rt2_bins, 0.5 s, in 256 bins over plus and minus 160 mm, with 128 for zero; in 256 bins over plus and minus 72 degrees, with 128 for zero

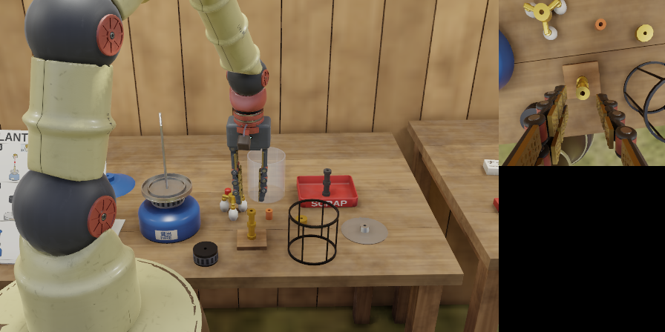R 535 -218 138, 1 -1 -100, -4 -100 1, 36. Base. Camera -600 -268 825, 88 4 -48, 4 -100 -1

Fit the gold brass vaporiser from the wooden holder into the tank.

0 127 128 123 128 128 128 185 128 128 128
